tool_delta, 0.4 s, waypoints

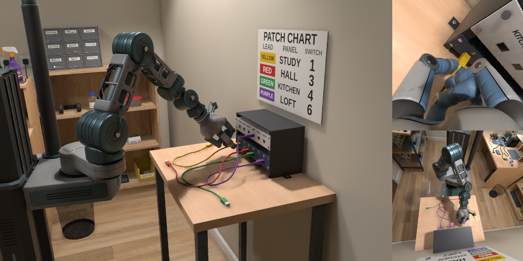R 119 468 1287, 64 74 20, 31 0 -95, 3, tips 0 -11 156, -15 0 129, 0 11 157, 23 0 97. Base. Camera 1372, -1 30 95, 100 4 0

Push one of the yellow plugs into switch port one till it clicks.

R499500500500500500517t500492501i497500497m500510500r501500502 B500500500
